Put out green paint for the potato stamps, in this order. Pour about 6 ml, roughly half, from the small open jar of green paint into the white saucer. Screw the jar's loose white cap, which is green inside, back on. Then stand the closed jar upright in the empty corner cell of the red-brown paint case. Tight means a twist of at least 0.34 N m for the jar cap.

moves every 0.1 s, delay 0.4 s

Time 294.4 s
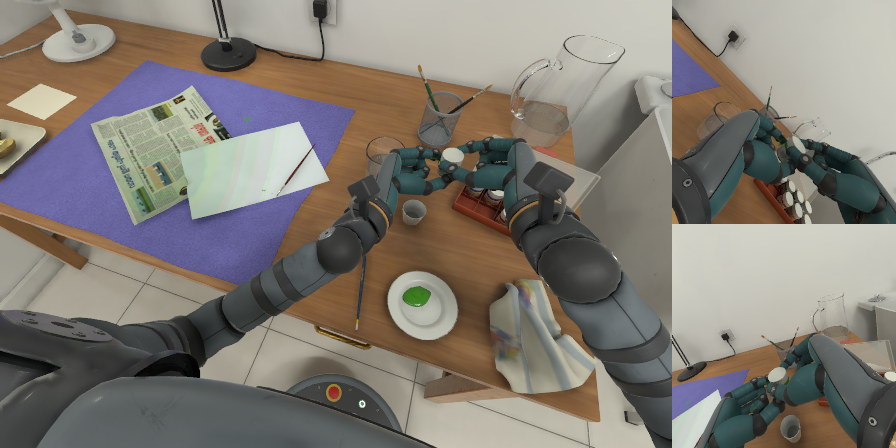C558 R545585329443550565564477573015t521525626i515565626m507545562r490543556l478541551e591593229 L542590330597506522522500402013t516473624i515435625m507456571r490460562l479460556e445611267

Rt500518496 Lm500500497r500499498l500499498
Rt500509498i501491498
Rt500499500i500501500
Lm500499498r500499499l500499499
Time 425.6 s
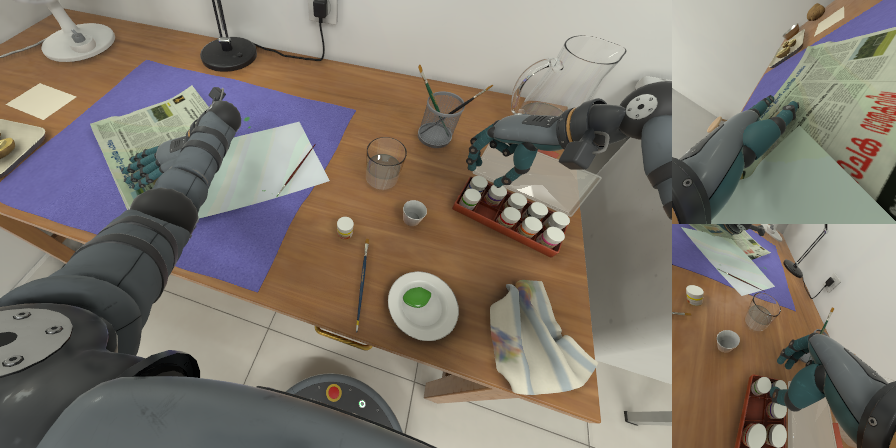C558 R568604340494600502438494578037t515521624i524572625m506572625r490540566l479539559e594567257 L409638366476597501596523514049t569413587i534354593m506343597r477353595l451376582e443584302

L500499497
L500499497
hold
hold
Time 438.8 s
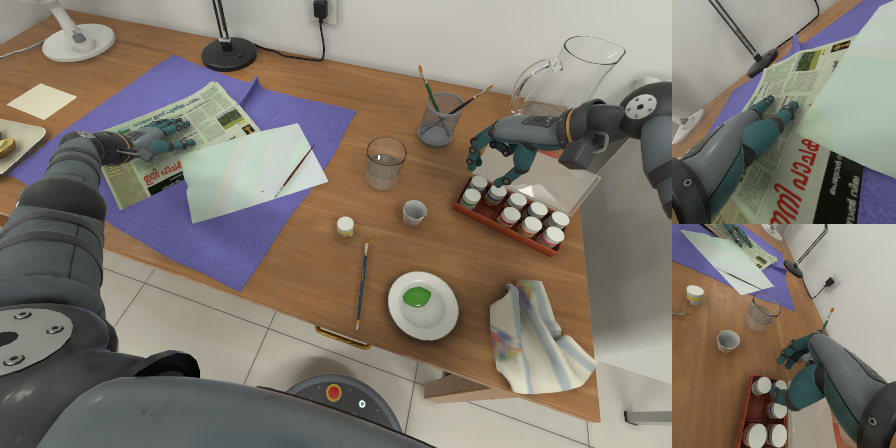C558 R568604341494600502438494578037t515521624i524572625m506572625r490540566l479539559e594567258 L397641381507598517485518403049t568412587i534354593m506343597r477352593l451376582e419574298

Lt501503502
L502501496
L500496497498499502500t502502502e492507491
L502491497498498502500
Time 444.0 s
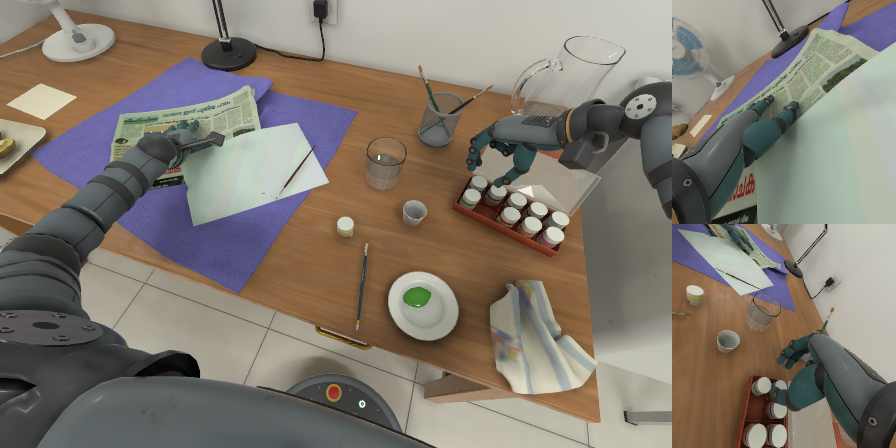C558 R568604341494600502438494578037t515521624i524572625m506572625r490540566l479539559e594567258 L414641380498598518532518407050t569413586i534354593m508343596r477352593l451376582e411583283

L536499463500487500500
L532500468500488500500
L526502474499491500500
L519504481499494500500
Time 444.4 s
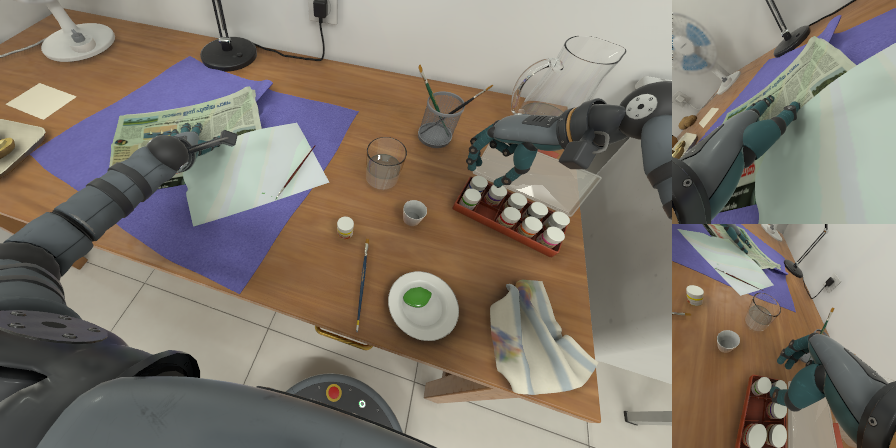C558 R568604340494600502438494578037t515521624i524572625m506572625r490540566l479539559e594567257 L423636371497599516540516410051t570414587i534354593m507342597r477352593l451376582e407582279

L512506488499496500500
L506507493
L502508497
L500506498
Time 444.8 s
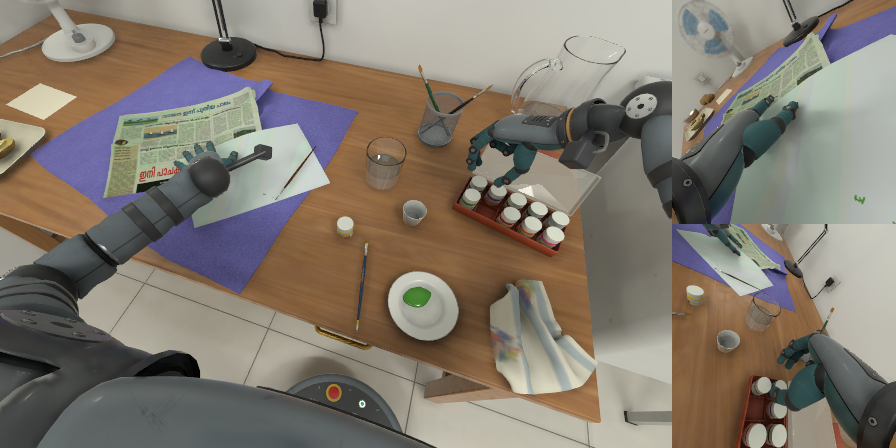C558 R568604341494600502438494578037t515521624i524572625m506572625r490540566l479539559e594567258 L436636357494599516555517418049t568412586i534354593m506343598r477352593l451376582e410588276

L500504499
L500503499500500500500
hold
L497501500t501500501
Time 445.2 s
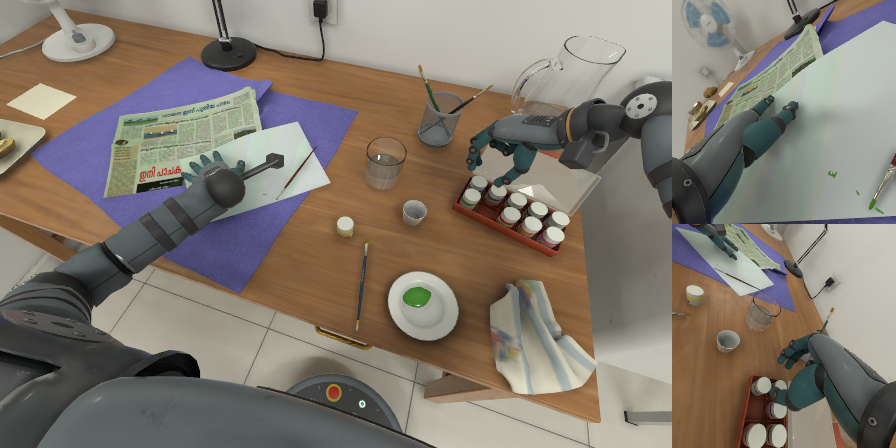C558 R568604340494600502438494578037t515521624i524572625m506572625r490540566l479539559e594567257 L439639354493599515558516420049t568412586i534354593m506343598r477352593l451376582e413591275

L493501503m500501500
L488501506499501500500
L484501508499502500500m499501500
L482502509
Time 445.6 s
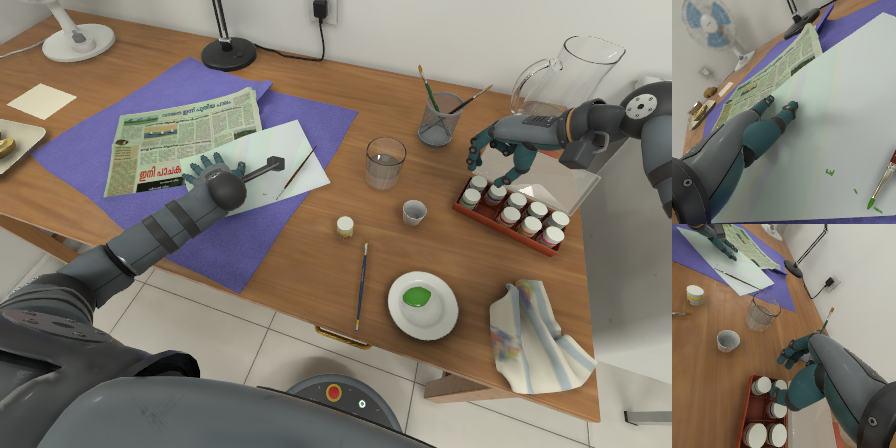C558 R568604341494600502438494578037t515521624i524572625m506572625r490540566l479539559e594567258 L439640354493598516558517420049t568412586i534354593m506342597r477352593l451376582e413592275

L481502509499501499500m499500499e494491504
L481502509499502499500t499500500m499500499
L481502509m499500498
L483502507t499501500m498499496
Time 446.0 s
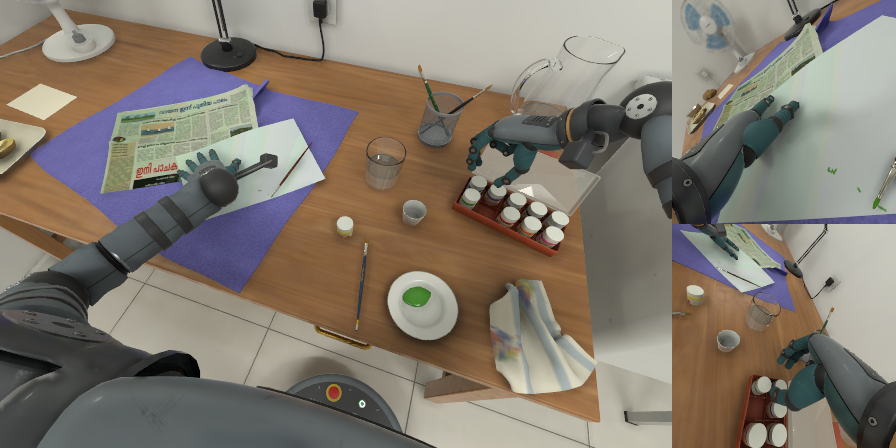C558 R568604341494600502438494578037t515521624i524572625m506572625r490540566l479539559e594567258 L435640357492598516556518419048t570412587i534354593m506344598r477352593l451376582e411590275

L486502506498501499500m498498495
L490501504t499501501m498499496
Lm499499498
Lm501500502
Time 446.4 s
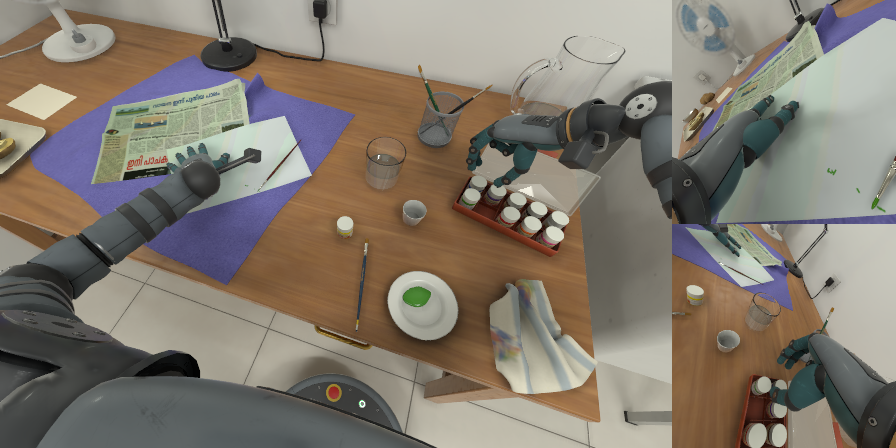C558 R568604341494600502438494578037t515521624i524572625m506572625r490540566l479539559e594567258 L427640362493598517554518418048t569412586i534354593m507344599r477352593l451376582e408586276

Lm501501504
Lt498499502
Lt497499502
hold
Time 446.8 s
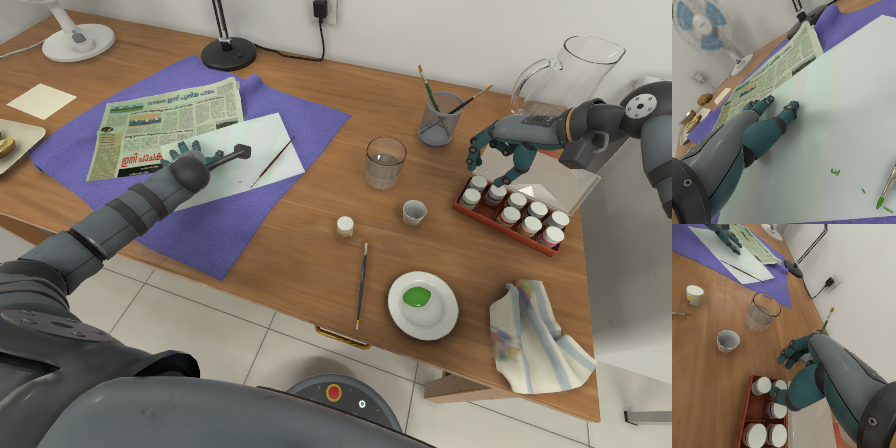C558 R568604341494600502438494578037t515521624i524572625m506572625r490540566l479539559e594567258 L424640364494599516553517417050t570413586i534354593m505342593r477352593l451376582e408585276

Lm500502502
hold
hold
hold
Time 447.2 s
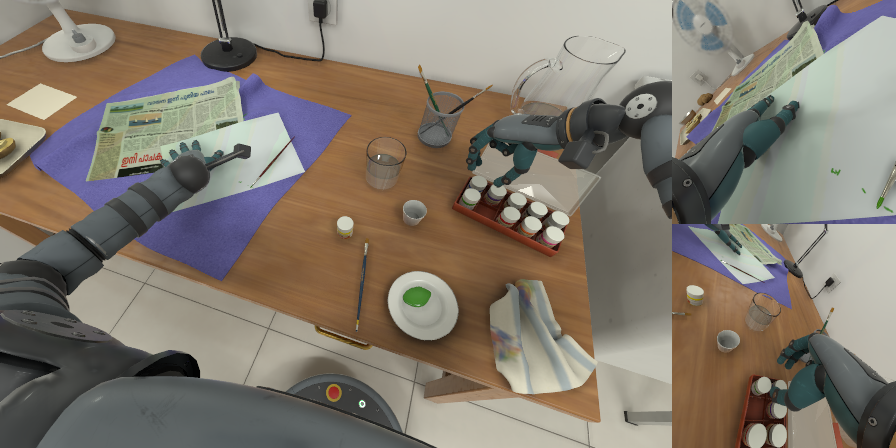C558 R568604341494600502438494578037t515521624i524572625m506572625r490540566l479539559e594567258 L424640364494599516553517417050t570413586i534354593m505342596r477352593l451376582e408585276

Lm501502502
Rt506503500i500507501m500502501 Lt497499501m501502503
Rt527514498i503526499m500516503r501497509l500499503
Rt547535486i507553486m500550499r498515541l498502523
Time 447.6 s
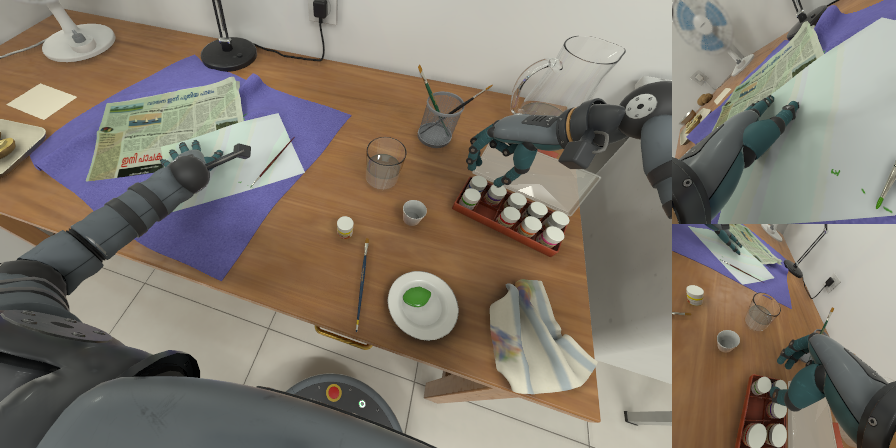C558 R568604341494600502438494578037t515521624i524572625m506572625r490540566l479539559e594567258 L424640364494598516553517417049t569413587i534354593m505342596r477352593l451376582e408585276

Rt545553470i508556475m500568483r492562553l487532544
Rt523551466i506541472m499560471r488603519l476575526
Rt504534475i503520481m499533475r490585488l475575500
Rt499513490i502509490m500514486l483545481 Lm500502503
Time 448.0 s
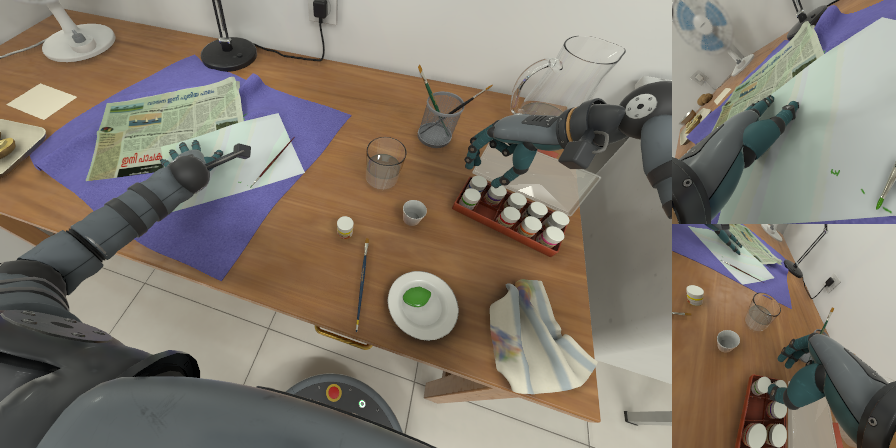C558 R568604341494600502438494578040t526525625i525583626m506578627r490539568l479539560e594567258 L424640364494598516553517417049t569413587i534354593m506343597r477352593l451376582e408585276

Rt498505497r499511488l495517484 Lt497499501
Rt499502499r499508491l498507492
Rr499507491
hold
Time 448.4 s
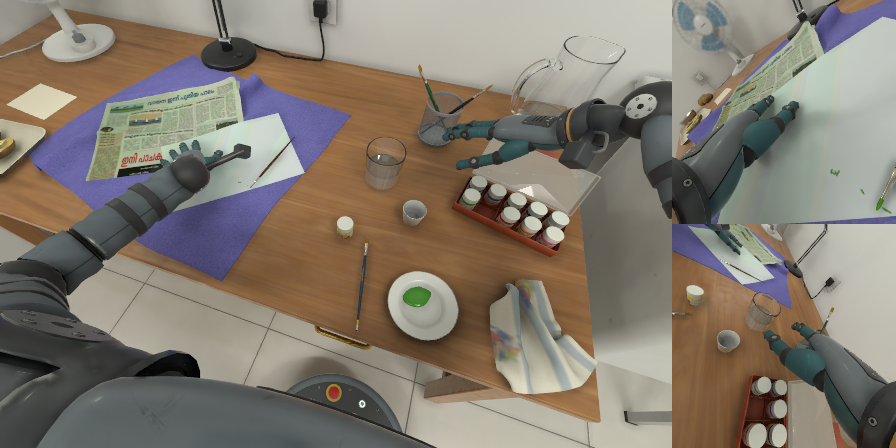C558 R568604341494600502438494578050t570583590i533642597m506653603r478635608l456606598e594567258 L424640364494598516553517417049t569412587i534354593m506343597r477352593l451376582e408585276

R499499498 L499499499
R494499492500499500500 L499488499
R487500484500497499500 L495477498
R479500473499496498500 L483475496498499499500t501500500m500500499
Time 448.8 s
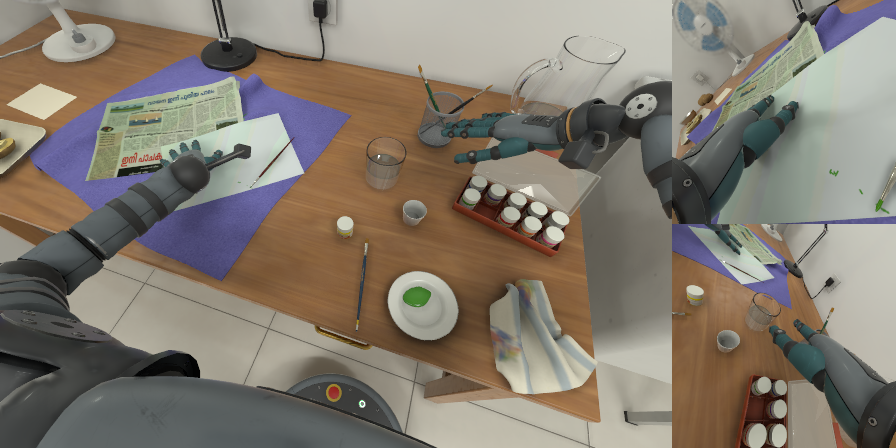C558 R568604341494600502438494578048t569588587i535646593m506656599r477645597l451624582e594567258 L424640364494598516553517417049t568412587i534354593m506343597r477352593l451376582e408585276

R471500464499495498500 L469480494496498498500t502501499m500499498
R467501463499494498500e508502486 L458487493495497498500m500498498
R464502467499493498500e504500493 L452492492494496498500
R460505474499493498500 L449494492494496498500t501500500
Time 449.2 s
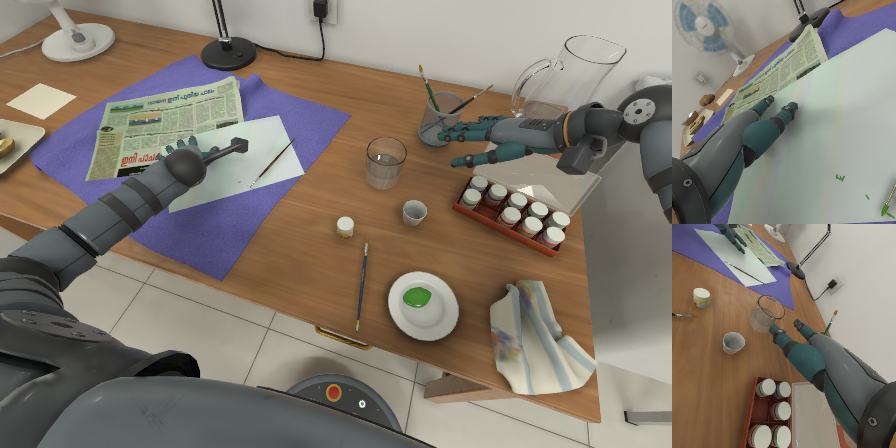C558 R565604337495600502436495577048t569588587i535646593m506656599r477645597l451624582e595568255 L423635363494599515554516417048t566412588i534354593m506344600r477352593l451376582e406582276

R458509480499493498500 L449494492495496498500
R455511484499493498500 L450494491495496498500
R453512485499493498500 L451495491495497498500
R453512486499493498500 L453496491495497498500
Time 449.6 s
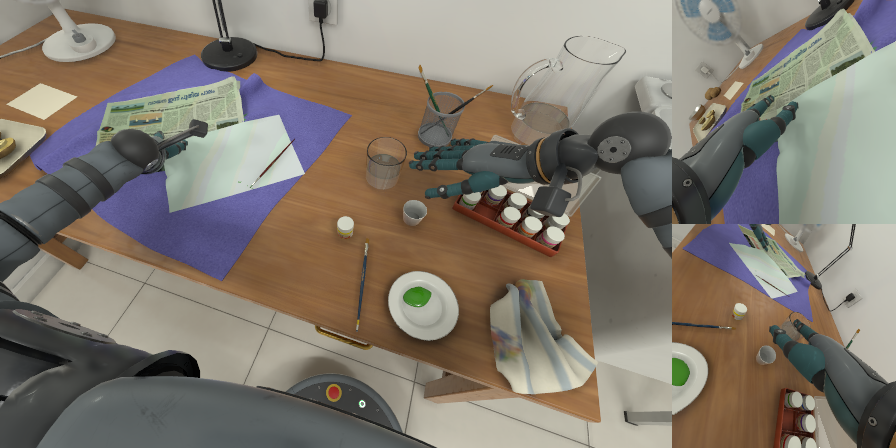C558 R551605323498600501429498571048t569588587i535646593m506656599r477645597l451624582e599569249 L406630361496600507558508419049t568412587i534354593m506343597r477352593l451376582e398571274

R454512487499493498500 L457497492495497498500
R453511487499493497500 L464499493496497499500
R453511486499493498500 L473502493497498499500
R454512487500493498500 L481505495498499500500
